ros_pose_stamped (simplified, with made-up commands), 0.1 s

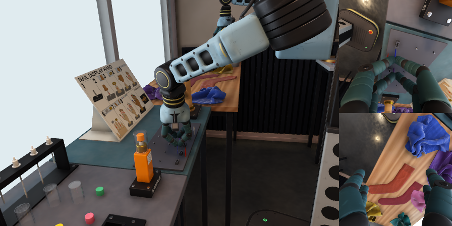R 462 -401 1118, 0 0 -100, 67 74 0, 112, tips 19 -66 131, 19 66 131, -19 66 131, -19 -66 131. L 330 390 926, 13 -24 -96, 87 49 -1, 0, tips 19 5 130, 19 -7 131, -19 -5 130, -19 5 131. Base. Camera -27 976 1275, 51 -78 -36, -85 -52 -7
right_pose: {position: {x: 0.4618, y: -0.4007, z: 1.1183}, orientation: {x: -0.361, y: -0.933, z: -0.001, w: 0.000}}
right_gripper: {position: 0.1117}
right_thumb: {thumb_x: 0.0186, thumb_y: -0.0659, thumb_z: 0.1312}
right_index: {index_x: 0.0186, index_y: 0.0657, index_z: 0.1312}
right_middle: {middle_x: -0.0186, middle_y: 0.0657, middle_z: 0.1312}
right_ring: {ring_x: -0.0186, ring_y: -0.0657, ring_z: 0.1312}
left_pose: {position: {x: 0.3301, y: 0.3897, z: 0.9257}, orientation: {x: 0.498, y: 0.856, z: -0.073, w: 0.120}}
left_gripper: {position: 0.0000}
left_thumb: {thumb_x: 0.0185, thumb_y: 0.0046, thumb_z: 0.1302}
left_index: {index_x: 0.0186, index_y: -0.0072, index_z: 0.1308}
left_middle: {middle_x: -0.0186, middle_y: -0.0052, middle_z: 0.1300}
left_ring: {ring_x: -0.0186, ring_y: 0.0046, ring_z: 0.1306}
base: {forward: 0.0000, left: 0.0000, turn_left: 0.000}

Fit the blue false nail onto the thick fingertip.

right_pose: {position: {x: 0.4622, y: -0.4007, z: 1.1181}, orientation: {x: -0.361, y: -0.933, z: -0.002, w: 0.001}}
left_pose: {position: {x: 0.3527, y: 0.3402, z: 0.9581}, orientation: {x: 0.516, y: 0.840, z: -0.094, w: 0.140}}
left_thumb: {thumb_x: 0.0185, thumb_y: -0.0138, thumb_z: 0.1196}
left_index: {index_x: 0.0186, index_y: 0.0225, index_z: 0.1110}
left_middle: {middle_x: -0.0186, middle_y: 0.0219, middle_z: 0.1117}
left_ring: {ring_x: -0.0186, ring_y: -0.0236, ring_z: 0.1111}
